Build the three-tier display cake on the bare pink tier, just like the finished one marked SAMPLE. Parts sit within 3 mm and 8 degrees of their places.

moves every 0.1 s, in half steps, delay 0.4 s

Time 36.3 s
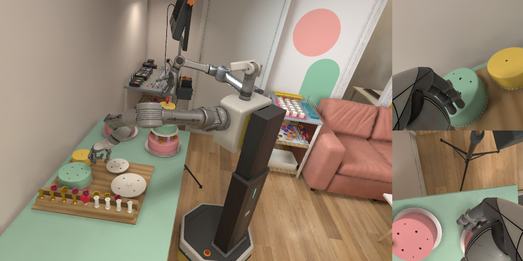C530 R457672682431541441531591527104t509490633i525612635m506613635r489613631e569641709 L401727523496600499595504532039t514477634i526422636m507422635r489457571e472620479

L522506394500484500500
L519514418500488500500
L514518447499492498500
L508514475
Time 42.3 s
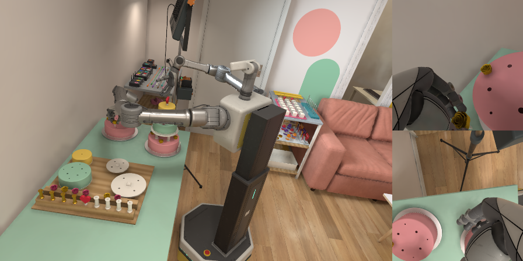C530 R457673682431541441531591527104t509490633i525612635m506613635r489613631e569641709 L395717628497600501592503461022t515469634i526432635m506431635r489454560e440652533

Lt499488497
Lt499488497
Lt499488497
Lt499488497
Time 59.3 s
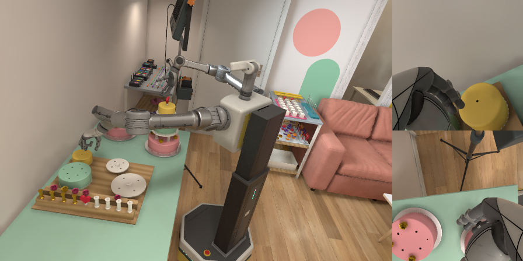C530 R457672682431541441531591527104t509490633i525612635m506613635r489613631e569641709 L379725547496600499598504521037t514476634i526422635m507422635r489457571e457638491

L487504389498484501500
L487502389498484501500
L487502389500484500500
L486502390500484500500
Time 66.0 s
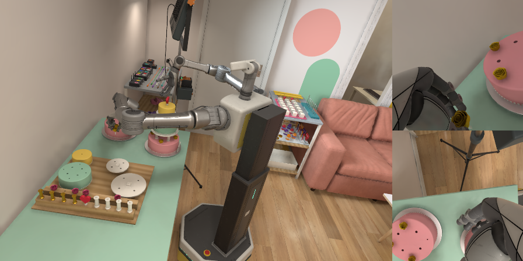C530 R457673682431541441531591527104t509490633i525612635m506613635r489613631e569641709 L403718606497600502591504459022t516468634i526430635m506429635r489453560e446650510

L535494610501526502500t499487496
L534498609501524502500t499487496
L532502600501522502500t499487496
L524514574503518500500t499487497
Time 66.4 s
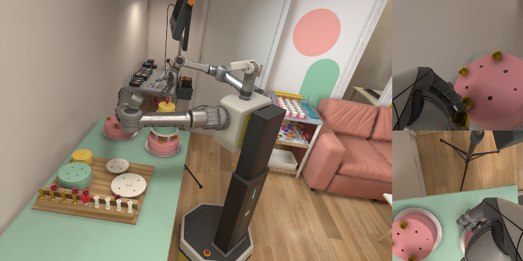C530 R457672682431541441531591527104t509490633i525612635m506613635r489613631e569641709 L409717630497600502582504443022t516468634i526430635m506429635r489453560e442656527

L516524541503510500500t498487497
L508518517501504502500t498487497
Lt498487496
L502498499t498487496
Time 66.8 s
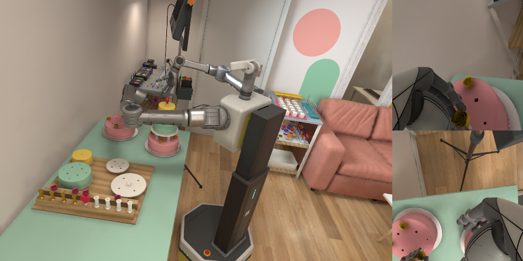C530 R457673682431541441531591527104t509490633i525612635m506613635r489613631e569641709 L415718650497600503572504431022t516468634i526430635m506429635r489453560e440660543

Lt498487496
Lt498487496
Lt498487496
L503498497t498487496
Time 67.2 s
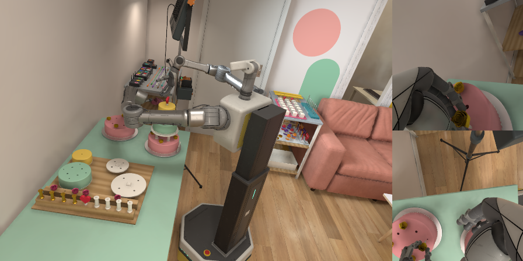C530 R457672682431541441531591527104t509490633i525612635m506613635r489613631e569641709 L415721652497600503571505429022t516468634i526430635m506429635r489453560e441662545

Lt498487496
Lt498487497
Lt498487497
Lt498487497
Lt498487496
L503504497t498487496
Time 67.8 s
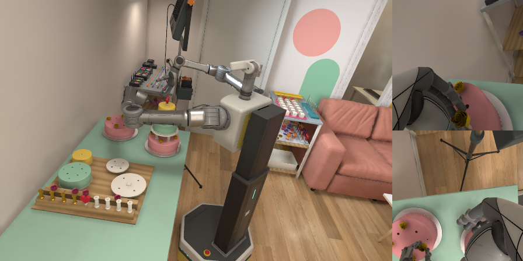C530 R457672682431541441531591527104t509490633i525612635m506613635r489613631e569641709 L415721652497600503571505429022t516468634i526430635m506429635r489453560e441662545

L503512497t497487496
L505524496t497487496
L503530497t497487496
L502532499t497487496
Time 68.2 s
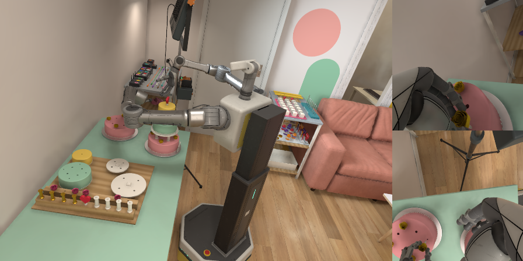C530 R457672682431541441531591527104t509490633i525612635m506613635r489613631e569641709 L415721652497600503571505429022t516468634i526430635m506430635r489453560e441662545

L503532500500500500500t497487496m501505498
L504524502t498494498i499504499m500503499
L503512500t500499500i500500501m499500500
Lt500501500i500499500m499499500
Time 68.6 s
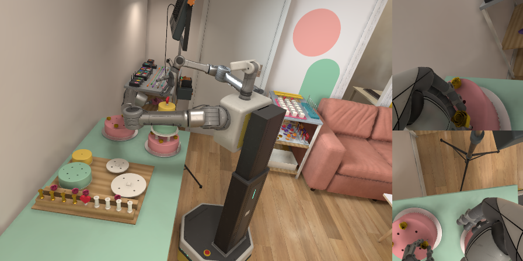C530 R457672682431541441531591527104t509490633i525612635m506613635r489613631e569641709 L415727651497600503571505429022t516468634i526430635m506430635r489453560e441665545

L503498497i500499500
Li500499499m500499500
Lt500501500i500499500m500498500
Lt499505500i500495500m500495500
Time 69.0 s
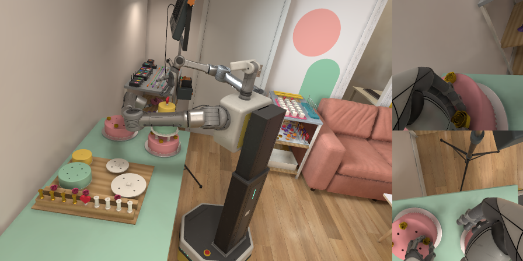C530 R457672682431541441531591527104t509490633i525612635m506613635r489613631e569641709 L415731652497600503571504429024t515469634i526430636m506429635r489453560e441666545

Lt499506500r500502505
Lt499504500m501498500
Lt500501500r500501506
L503484500r500501506
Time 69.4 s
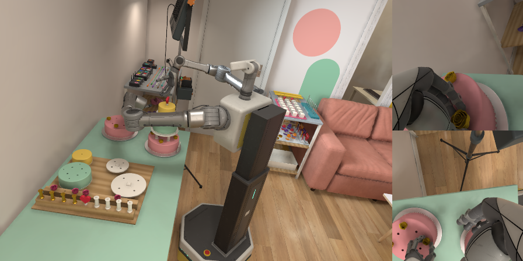C530 R457672682431541441531591527104t509490633i525612635m506613635r489613631e569641709 L415731651497600503571504429029t515471634i526427636m506426635r489453560e441667545

L503460500r500501505
L503432495500498500500r500501504
L507410484500496500500r500501502
L511412460500490500500m500499500
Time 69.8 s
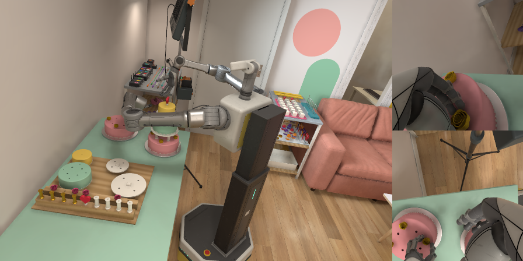C530 R457672682431541441531591527104t509490633i525612635m506613635r489613631e569641709 L415730651497600503571504429035t514475634i526424636m507424635r489455567e441666545

L519438428500482500500
L523466401499474498500
L525486387499470498500
L526496386499468498500
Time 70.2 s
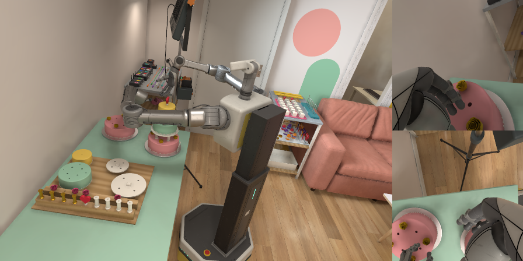C530 R457672682431541441531591527104t509490633i525612635m506613635r489613631e569641709 L416715648497600503573505432035t514475634i526424636m507424635r489457571e440658541

L526500386497470500500
L525500387497470500500
L526500386497468500500
L526500386499468498500
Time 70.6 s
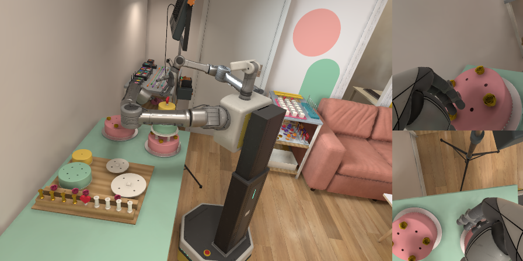C530 R457672682431541441531591527104t509490633i525612635m506613635r489613631e569641709 L421711626496600503585505448035t514475634i526424636m507423635r489457571e442651524

L526500386499470498500
L525500385499470498500
L525500385497468500500
L525498385497468500500
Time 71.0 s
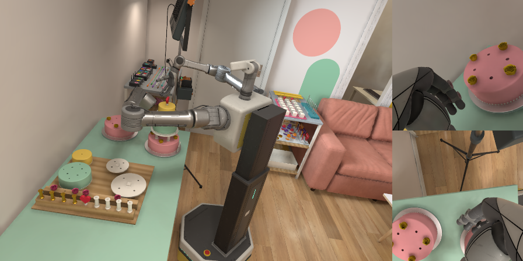C530 R457672682431541441531591527104t509490633i525612635m506613635r489613631e569641709 L425711603495600502594505467035t514475634i526424636m507423635r489457571e447644507

L526498386499470498500
L526498386499470498500
L525500385499468498500
L525500387497468500500
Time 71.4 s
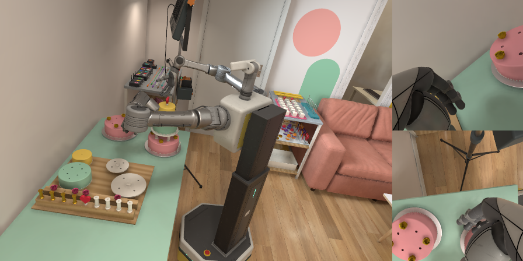C530 R457672682431541441531591527104t509490633i525612635m506613635r489613631e569641709 L430711580495600501599505489035t514475634i526424636m507423635r489457571e456634493

L525498387497470500500
L525498387499470498500
L526498386499468498500e568440473
L526496386499468498500e568446479
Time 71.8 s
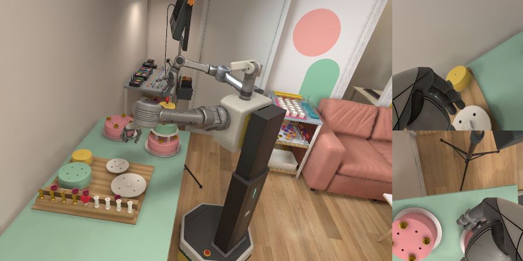C530 R457672682431541441531591527104t509490633i525612635m506613635r489613631e569641709 L435711557495600500599505510035t514475634i526424636m507423635r489457571e469621482

L525496387499470498500
L525498387497470500500
L525498387498470501500
L525496387498470501500
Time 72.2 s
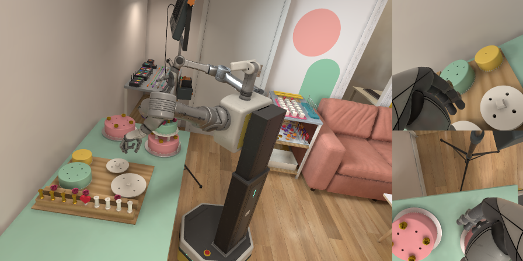C530 R457673682431541441531591527104t509490633i525612635m506613635r489613631e569641709 L440711533496600499595504532035t514475634i526424636m507423635r489457571e484607476

L525496387499470498500
L525498387499468498500e545470502
L525498387500468500500e540476501
L525498387498470501500e534480504
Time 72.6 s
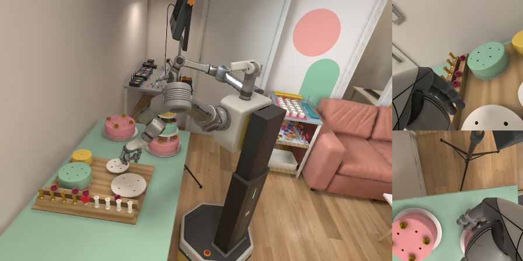C530 R457672682431541441531591527104t509490633i525612635m506613635r489613631e569641709 L444711510496600498586504551035t514475634i526424636m507423635r489457571e498595475

L525496387497470500500e525482505
L525508395497472500500
L523528404499474498500
L517544429500480500500
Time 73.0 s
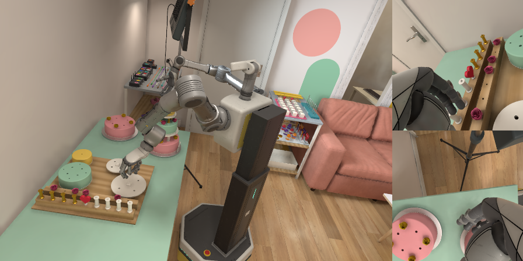C530 R457672682431541441531591527104t509490633i525612635m506613635r489613631e569641709 L449711487497600498572504569035t514475634i526424636m507423635r489457571e507589476

L510550461
L503538487498496501500
L502518499
hold
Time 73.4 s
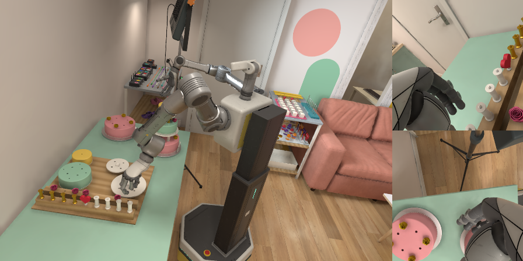C530 R457672682431541441531591527104t509490633i525612635m506613635r489613631e569641709 L453716467498600497559503581035t514475634i526424636m507423635r489457571e507590475

hold
hold
L503514500
L503532500
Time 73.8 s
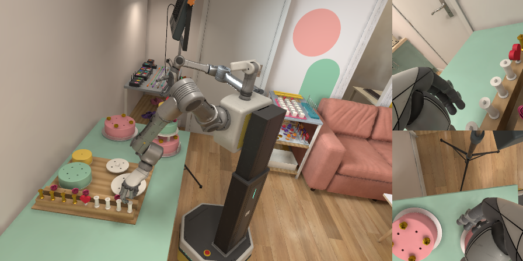C530 R457673682431541441531591527104t509490633i525612635m506613635r489613631e569641709 L453721465497600497557504582035t514475634i526424636m507423635r489457571e503594474

L503542500
L503540500
L503538500
L503532500
